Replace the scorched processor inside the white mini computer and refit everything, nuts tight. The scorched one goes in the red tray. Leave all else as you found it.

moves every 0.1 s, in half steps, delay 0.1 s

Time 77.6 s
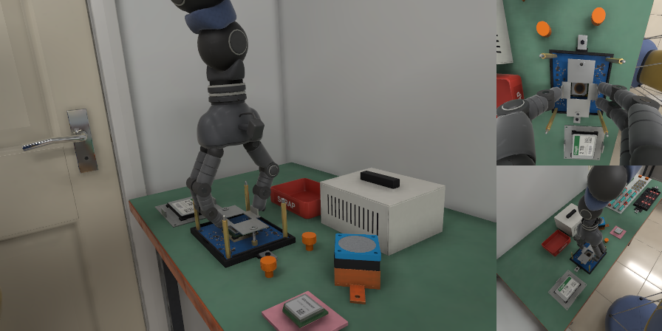C515 R490552392500600500413500451062t500458676i515542678m485542678e524421297

R500424552e467464523
R503446578
R504470596
R504492601
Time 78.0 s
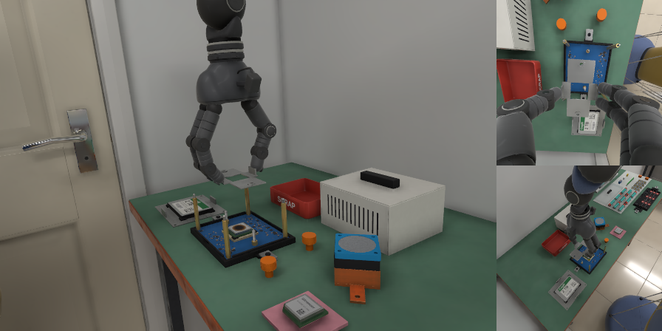C515 R490537403500600500413500451062t500458676i515542678m485542678e517413302

R504502601e478512589
R503512600e475516589
R503518600
R503530597
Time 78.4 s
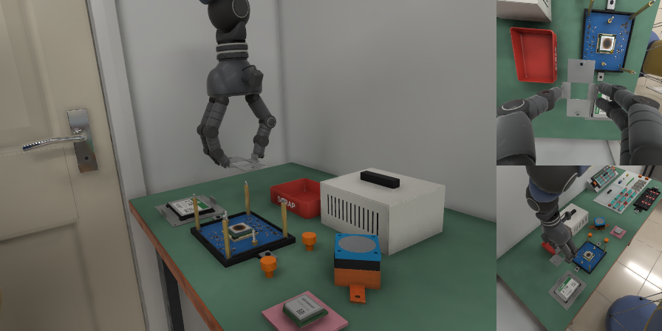C515 R492537425499600499413499451062t500458676i515542678m485542678e511415321

R505538593
R502554584
R502566568e489548571
R501572541
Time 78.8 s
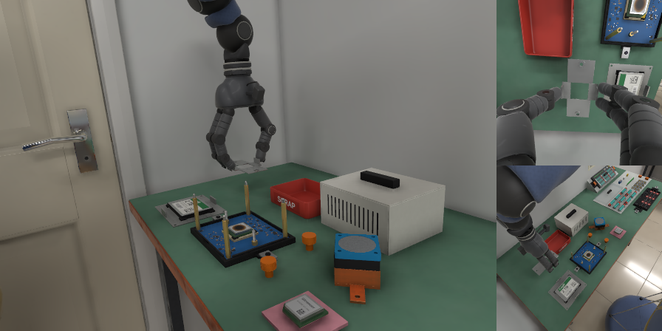C515 R493546446499600499413499451062t500458676i515542678m485542678e507424341

R500566516
R500550503
R499528498
R499512498
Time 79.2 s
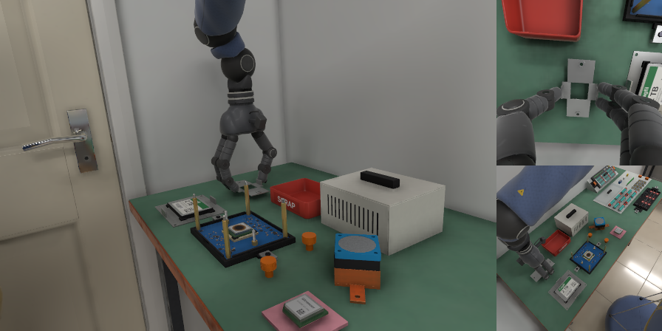C515 R493561452499600499413499451062t500458676i515542678m485542678e508433349

R499506498
hold
hold
Rt500512498i500491499m500491498
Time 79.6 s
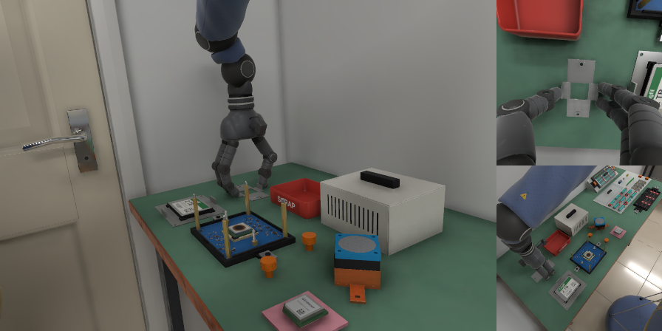C515 R493563452500600500413500451062t500457676i515542678m485542678e508434349

R497498500t500504500i500497500m500497500
Rt500499500i500501500m500501500
R497494500t500498500i500502500m500502500
R497480500t500497500i500503500m500503500
R497464497t500496500i500504500m500504500
R497452484t500495500i500505500m500505500
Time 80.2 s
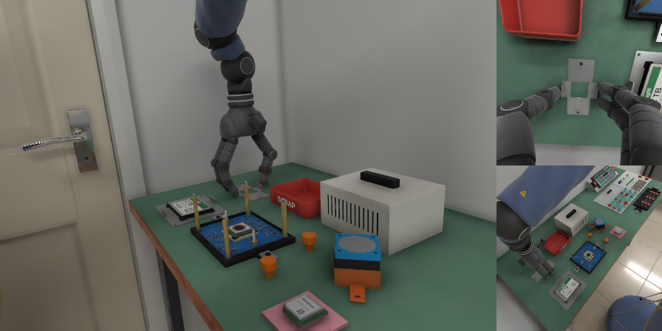C515 R493560452500600500413500451068t500454677i515545678m485544678e508433348

R496446464t500496500
R493456433e514464442
R493468407e525466421
R491480396e533476415
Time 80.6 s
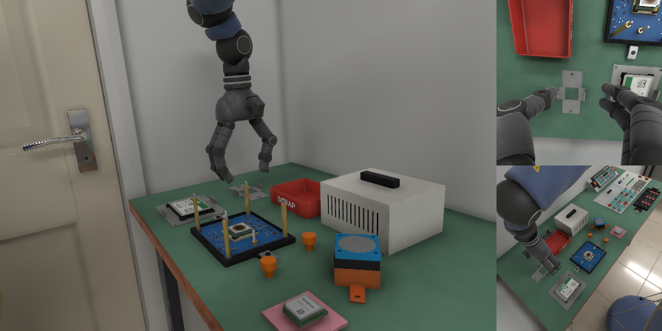C515 R492550440500600500413500451076t500450677i515549678m485548678e509425339

R493486391e533482412
R492488394e531484412
R491488396e526486413
R490490394e525490411
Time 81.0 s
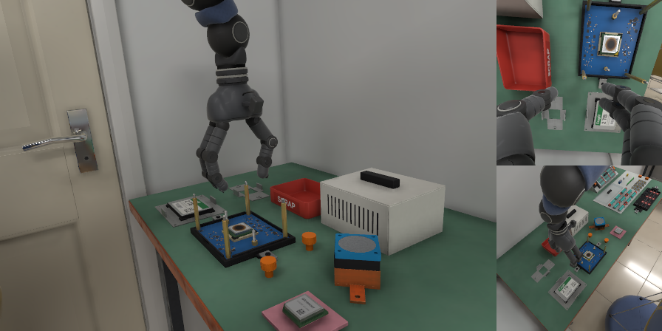C515 R491547417500600501413501451076t500450677i515549678m485548678e516420319

R491496396e522494414
R492508410
R493518433
R493516464
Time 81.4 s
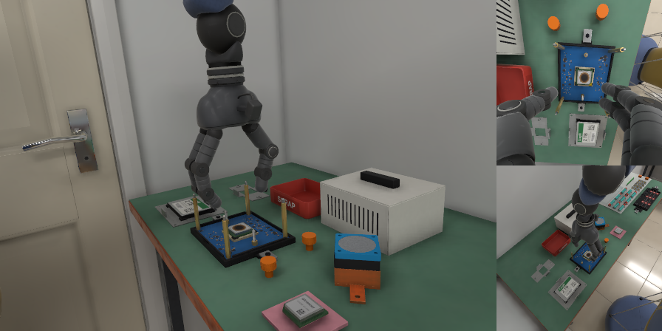C515 R490548395500600501413501451076t500450677i515549678m485549678e521418299

R497508490
hold
hold
R497498500
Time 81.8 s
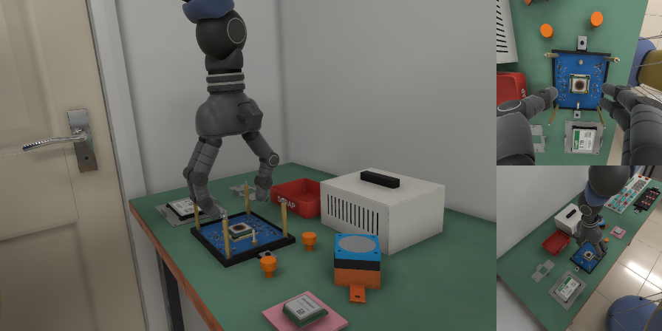C515 R490550392500600500413500451076t500450677i515549678m485549678e523419296

hold
R497500500t500504500i500496500m500496500
R496506501t500512500i500488500m500488500
R496512501t500512500i500488500m500488500
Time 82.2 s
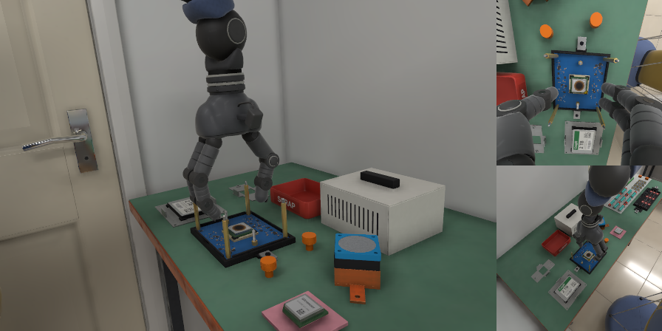C515 R490550392500600500413500451073t500452677i515547678m485547678e523419296

R498518501t500512500i500488500m500488500
R498522501t500512500i500488500m500487500
R497522500t500512500i500488500m500487500
R497518500t500501500i500499500m500498500e505508506
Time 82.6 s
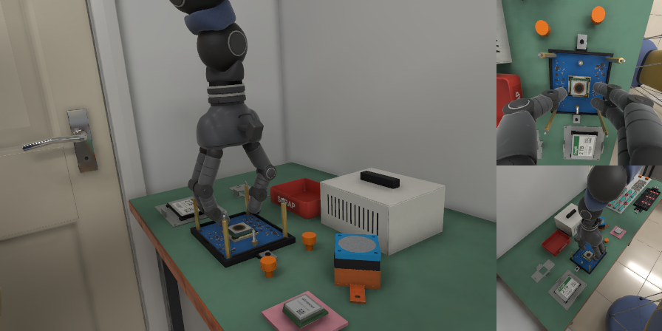C515 R490555392500600500413500451041t500468677i515532678m485531679e524422298

R498514501t500505499i500496499m500496499
R498510501t500504500i500496500m500496500
R498508501m500495500
R498506501i500496500
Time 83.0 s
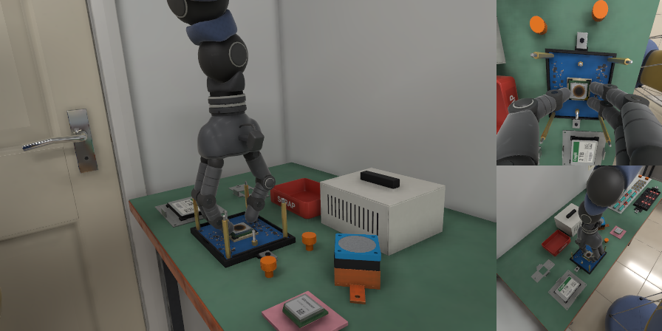C515 R490558392500600500413500451029t500474676i515526678m485525678e525423299

Rt500505499i500496499m500496499
Rt500501500i500498500m500499500
hold
Rm500501500
Rt500504500i500497500m500496500
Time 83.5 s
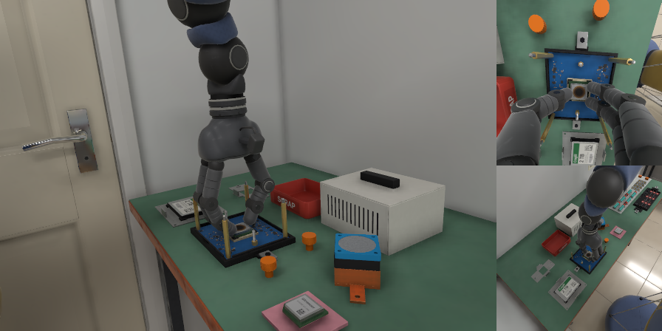C515 R490559392500600500413500451023t500477676i515523678m485522678e526424300

Ri500495500m500495500
Rt500505500m500495500
Rt500505500i500495500m500495500
Rt500505500i500495500m500495500
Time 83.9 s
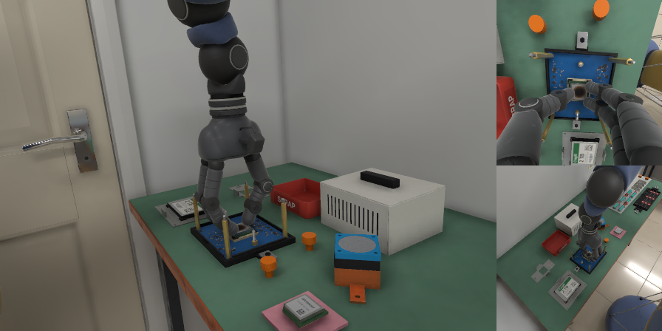C515 R490559392500600500413500451015t500481676i515519678m485518678e525424300

Rt500505500i500495500m500499500
Rt500505500i500499500
Rt500503499i500497499m500496499
Rt500507496i500493497m500491497
Rt500512494i500489495m500487495
Rt500513494i500488496
Ri500489496
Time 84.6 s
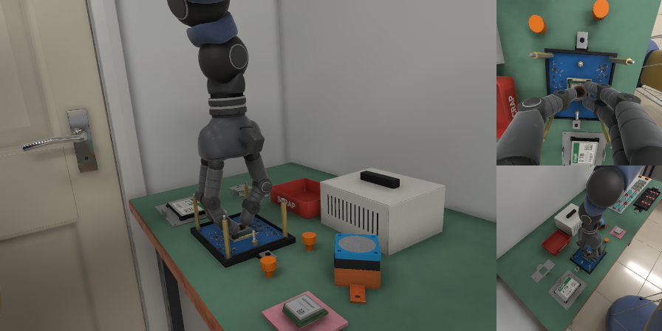C515 R490559392499600500413500451010t500484677i515517678m485517679e525424300

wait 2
R498482501
R501464504500504500500
R514446517499520498500
R531438534499538498500
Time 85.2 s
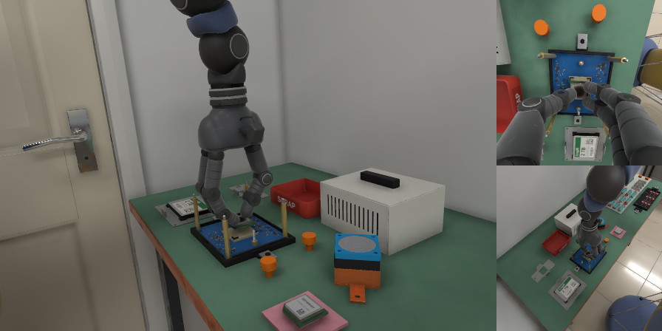C515 R490554393499600500411500454010t500484677i515517678m485517679e525422298

R551450554500562500500e495496512
R565470565500582500500e502514527
R572486570500588500500e508528540
R573494572499590498500e511536548
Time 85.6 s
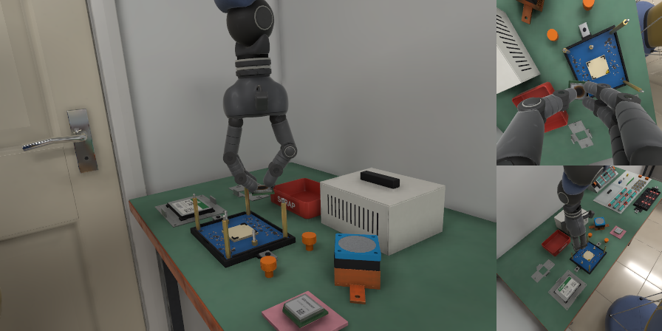C515 R503544405499600500400499504010t500484677i515517678m485517679e523421301

R570500572500588497500e512540552
R569506570500584497500e511542553
R559516558500562497500
R544526547500538497500
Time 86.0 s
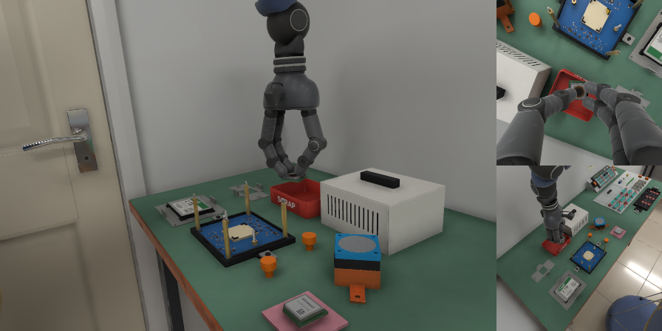C515 R519545420499600500423499564010t500484677i515517678m485517679e525429312

R523520525500516497500
R505510509
hold
R496498498502500499500
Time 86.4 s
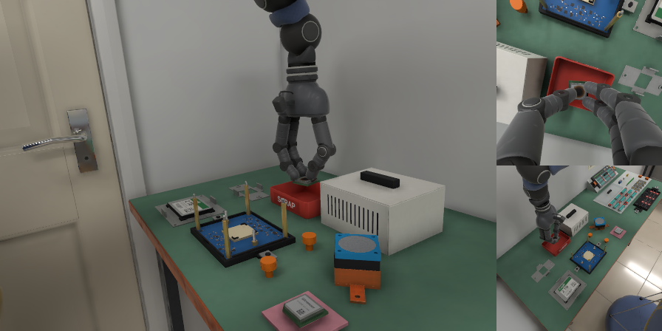C515 R524549425499600499431500572010t500484677i515517678m485517679e526434318

R497498500502500499500
hold
R497502503
R499514498
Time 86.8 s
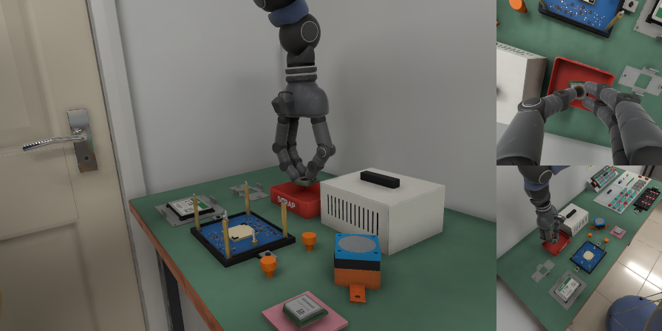C515 R524549425500600500431500572010t500484677i515517678m485517679e526434318

R500530497
R500538497
R499540498e509524508
R498530501
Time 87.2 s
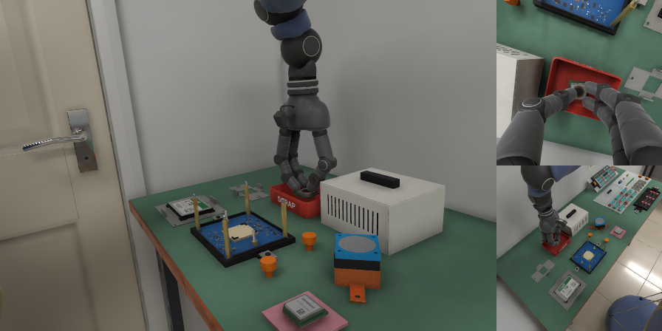C515 R524556424500600500431500572010t500484677i515517678m485517679e528438318

R497518500
R497510500
R497506500
hold
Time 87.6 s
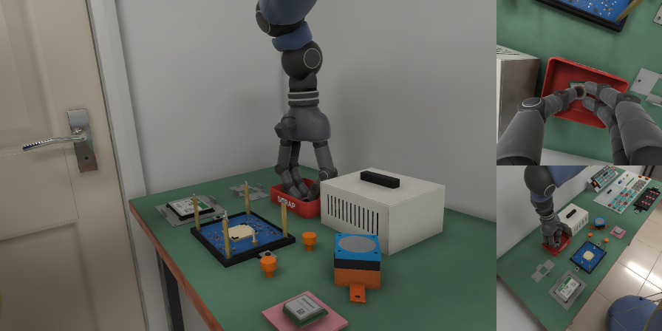C515 R525561424500600500431500572010t500484677i515517678m485517679e529441319

hold
R498500501t500511495i500490496m500489496
R498498501t500504498i500497498m500496498
Rt500495499i500504499m500504499
R496496501t500492500i500506500m500506499
R496482501t500491501i500507501m500507500
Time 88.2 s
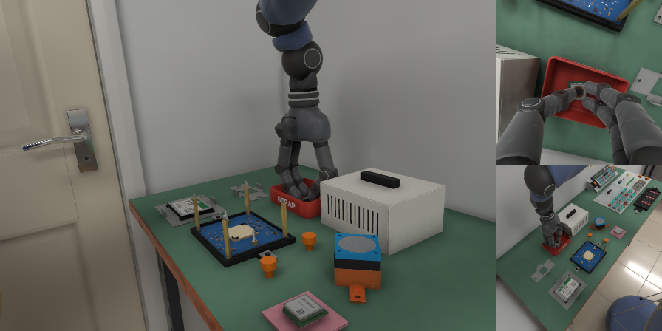C515 R525561424500600500431500572011t500483676i515517677m485517678e529441319

R496462498t500495501i500504501
R494438487500496500500m500502500
R493420472500490500500e485450466
R489424447500478500500
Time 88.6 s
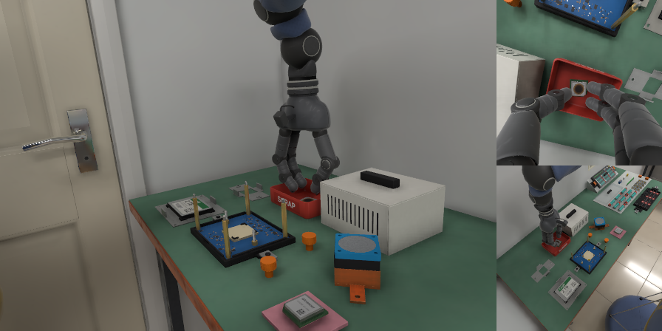C515 R524553423500600500430500571025t500476677i515523678m485523678e528436316

R484442422500466500500
R481462409498458501500
R482476403497452500500e498468416
R480486402497450500500e496472412
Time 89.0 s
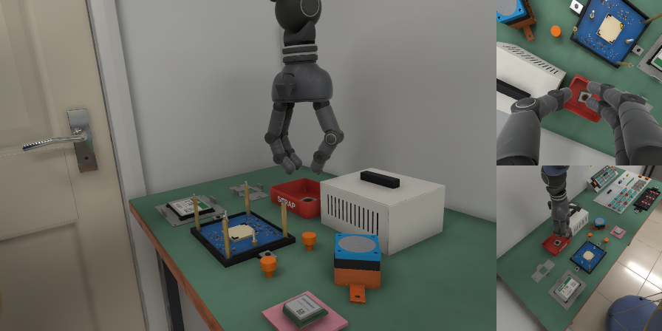C515 R521540407500600501415500553025t500475677i515523678m485523678e526426299

R478490401498452501500e500480409
R479496400498450501500e500486406
R479498397498450501500e497490406
R478502399498452501500e495496407
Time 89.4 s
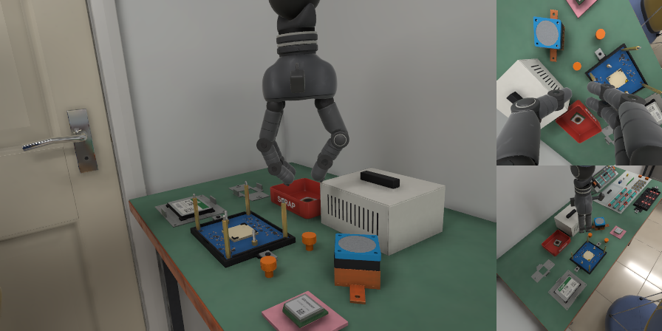C515 R517538384501600501401500516025t500475677i515523678m485523678e525420278

R479502400498450501500e493498407
R480504402498450501500e491502408
R479506400497452500500e489506405
R478514399497456500500e489512405
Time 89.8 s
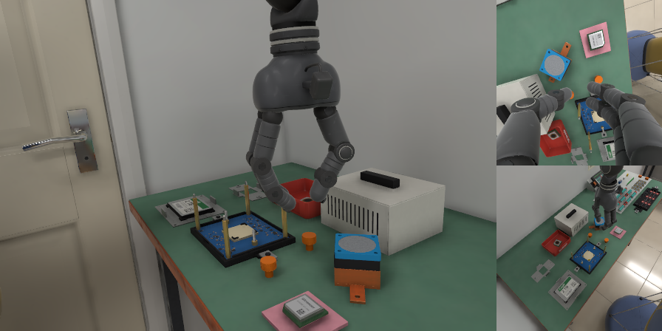C515 R513539362500600501402500478025t500475677i515523678m485523678e523418256

R480518405498464501500e490518410
R483528423498476501500e498524429
R488536445497488500500e506528454
R493526472497496500500e506520479
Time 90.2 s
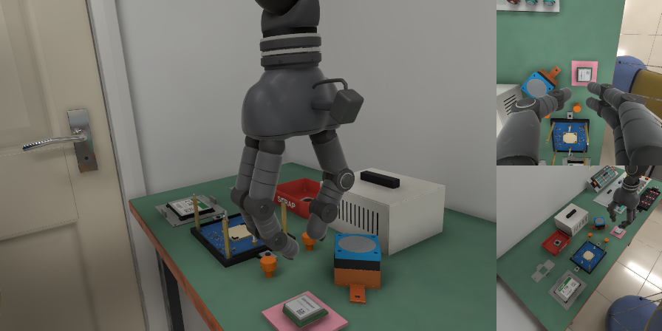C515 R510544341500600501412500453025t500475677i515523678m485523678e521422237

R496512493
hold
hold
hold
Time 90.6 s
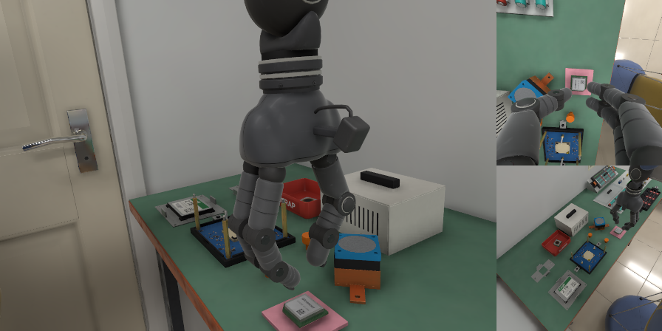C515 R509548337500600500413500451025t500475677i515523678m485523678e522424235

R498522501
R498544501
R498546501
R498536501e517522504
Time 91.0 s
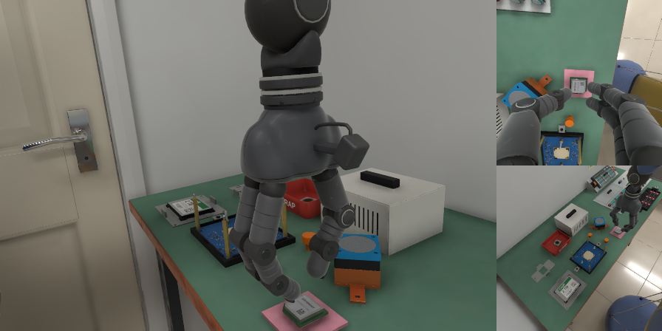C515 R509553337500600500413500451025t500475677i515523678m485523678e525427236

R497522500e508512501
R497508500
hold
hold
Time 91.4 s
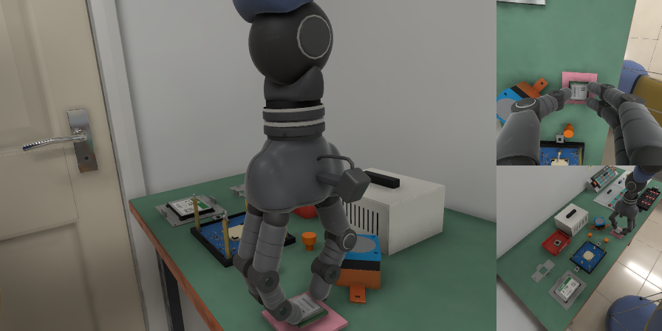C515 R509559337500600500413500451025t500475677i515523678m485523678e527430238

R497498503t500505500i500495500m500497501
Rt500506500i500494500m500496501
Ri500494500m500495500
Rt500506500i500494500m500494500
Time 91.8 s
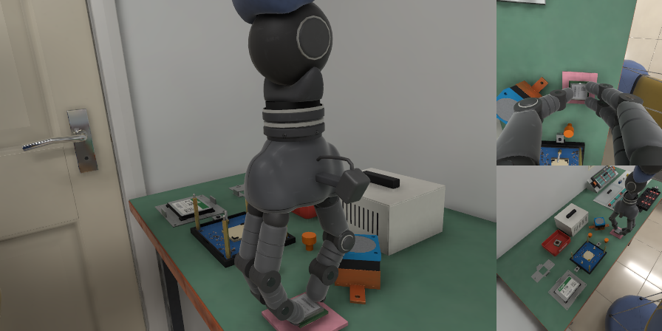C515 R509559337500600500413500451018t500480677i515520679m485521679e527430238

Rt500506500i500493500m500494500
R498500501t500506500m500494500
Rt500503499i500497499m500499499
Rt500506497i500494497m500495497
Rt500511495i500490496m500491496
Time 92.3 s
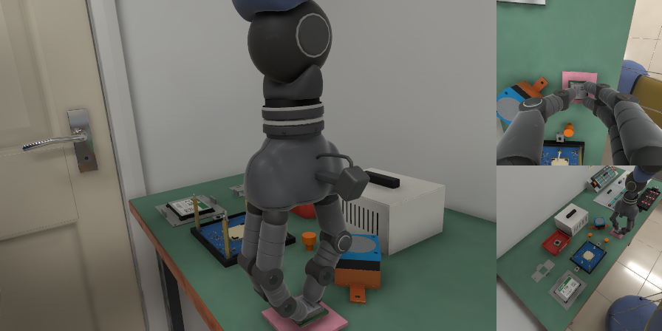C515 R509558337500600500413500451010t500484677i515517679m485517679e527429238

Rt500515493i500487495m500487495
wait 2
R497478503
R493454511
R484440537
